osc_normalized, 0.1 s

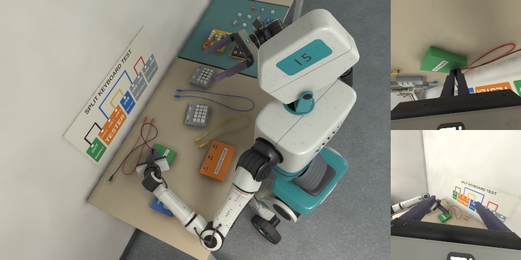R 398 80 1204, 41 89 -20, 91 -42 -5, 128. L 487 422 844, 69 -39 -61, 49 87 -1, 9. Base. Camera -162 544 2017, 43 -25 -87, -69 -71 -14

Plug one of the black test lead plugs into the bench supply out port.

[0.000, 0.000, 0.000, 0.000, 0.000, 0.000, -1.00, -0.001, 0.000, -0.003, 0.000, 0.000, 0.000, 0.66, 0.000, 0.000, 0.000]
